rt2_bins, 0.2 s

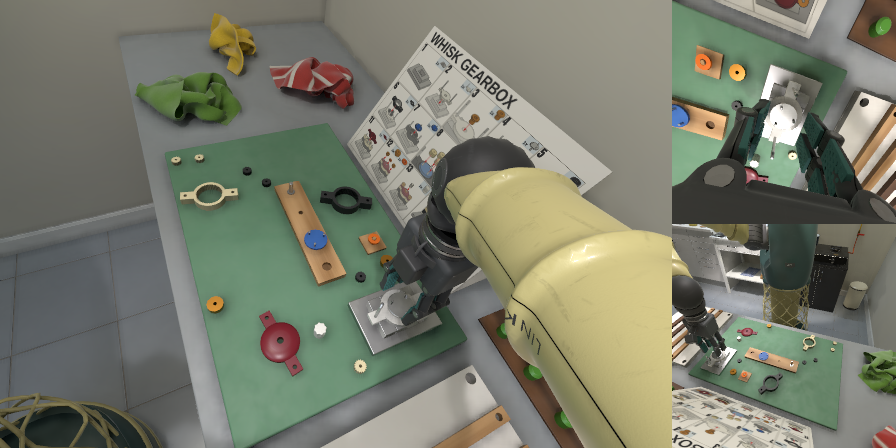R 763 -327 921, 0 0 -100, -32 -95 0, 47. Base. Camera 498 -362 1361, 49 35 -80, 70 -71 12

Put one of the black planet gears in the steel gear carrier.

0 128 140 143 128 128 128 196 128 128 128
